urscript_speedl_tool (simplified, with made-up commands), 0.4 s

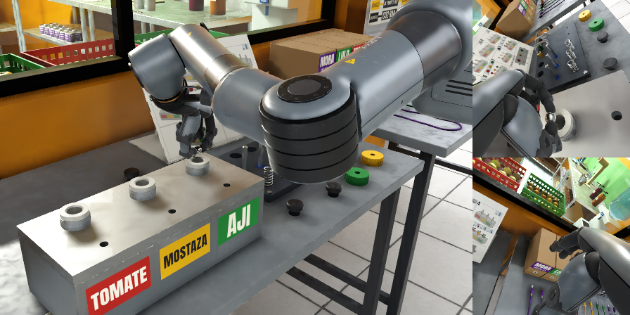R 348 77 1351, 0 100 -1, -49 1 87, 96, tips 17 -13 122, 29 106 123, 6 107 125, -18 107 121. L -67 385 825, 0 100 0, -39 0 -92, 4, tips 17 -32 108, 25 -60 109, 6 -44 71, -13 -40 63. Base. Camera 543, 1 43 90, 100 -3 0

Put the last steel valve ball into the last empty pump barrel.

right: speedl(in_tool([0.000, 0.000, 0.000, 0.00, 0.00, 0.00]), a=5)
right: rq_move(0)
right: set_thumb([0.000, 0.000, 0.000])
right: set_index([0.000, 0.000, 0.000])
right: set_middle([0.000, 0.000, 0.000])
right: set_ring([0.000, 0.000, 0.000])
left: speedl(in_tool([0.000, 0.000, 0.021, 0.00, 0.00, 0.00]), a=5)
left: rq_move(251)
left: set_thumb([0.000, 0.000, 0.000])
left: set_index([0.000, 0.000, 0.000])
left: set_middle([0.000, 0.000, 0.000])
left: set_ring([0.000, 0.000, 0.000])
set_base([0.000, 0.000, 0.000])
